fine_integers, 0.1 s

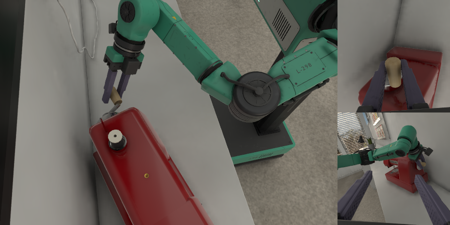R 352 -165 367, 31 95 -7, 87 -32 -37, 80. L 596 124 207, 41 31 -86, -83 -26 -49, 25. Camera 545 488 766, -13 -46 -88, -98 22 3
35153,-16512,36705,-16057,-7492,-11338,8000,59632,12387,20711,-21469,14975,-2278,2489

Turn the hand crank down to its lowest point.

35088,-16485,36736,-16057,-7513,-11352,8000,59433,12432,20680,-21485,14943,-2283,2205
